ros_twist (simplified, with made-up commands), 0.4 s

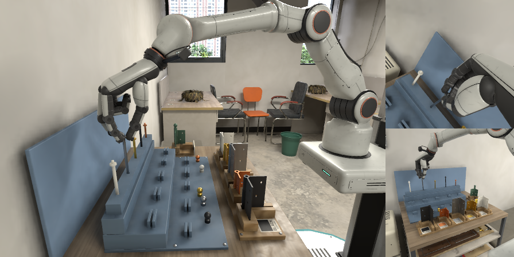R 829 241 179, 7 2 -100, 94 34 7, 3, tips 22 55 176, 34 81 178, 8 77 178, -14 57 90, -30 56 81. Base. Camera 675 801 359, -3 -96 -29, -100 4 0

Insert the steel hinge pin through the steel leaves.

twist: {linear: {x: -0.095, y: -0.044, z: 0.115}, angular: {x: 0.00, y: 0.00, z: -0.42}}
gripper: {position: 0.000}
thumb: {thumb_x: -0.001, thumb_y: -0.002, thumb_z: 0.000}
index: {index_x: -0.001, index_y: -0.003, index_z: -0.001}
middle: {middle_x: 0.000, middle_y: 0.000, middle_z: 0.000}
ring: {ring_x: 0.001, ring_y: 0.002, ring_z: -0.013}
little: {little_x: -0.001, little_y: 0.004, little_z: -0.011}
cmd_vel: {linear: {x: 0.000, y: 0.000}, angular: {z: 0.000}}
